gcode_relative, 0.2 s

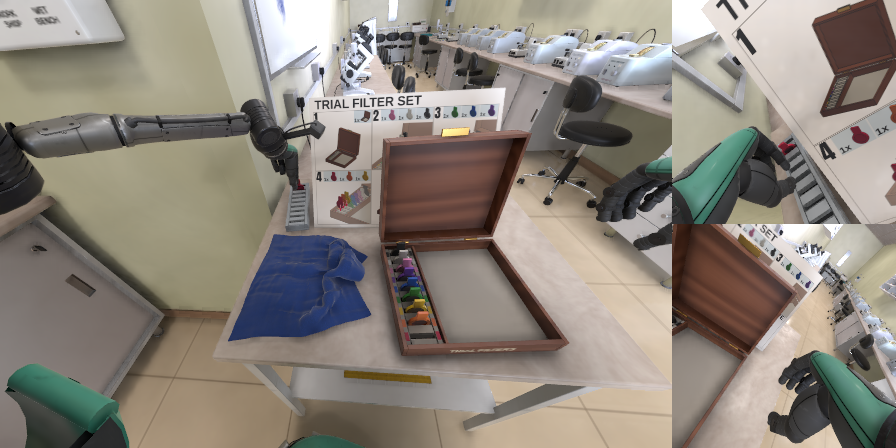R 519 -294 180, 1 0 -100, 97 24 1, 40, tips 15 19 124, 21 74 125, 4 74 125, -12 75 122, -28 77 109. L 654 306 99, 1 0 -100, -95 -31 -1, 2, tips 15 -34 124, 16 -59 126, 6 -43 74, -10 -40 66, -22 -39 59. Base. Head 17 31. Camera 179 26 425, 70 25 -67, 28 -96 -6

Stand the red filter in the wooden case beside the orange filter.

T1 G91 G1 X0.0 Y0.0 Z0.0 A0.0 B0.0 C0.0 S40.3
T2 G91 G1 X36.7 Y18.4 Z-2.1 A-0.3 B-0.1 C-0.6 S2.3
